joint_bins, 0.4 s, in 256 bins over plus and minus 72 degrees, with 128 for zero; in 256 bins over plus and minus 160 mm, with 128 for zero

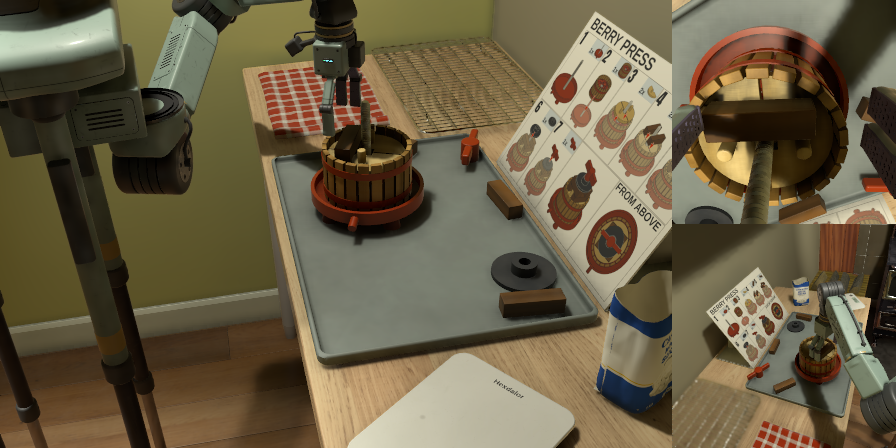R joints -69 113 55 119 -128 -104 -31, 551 -6 171, 1 -1 -100, 53 85 0, 109. Torso joints 602. Base. Camera 246 -1202 772, 20 81 -56, 96 -26 -4

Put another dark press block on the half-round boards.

134 123 139 103 144 120 161 232 127 128 128 128
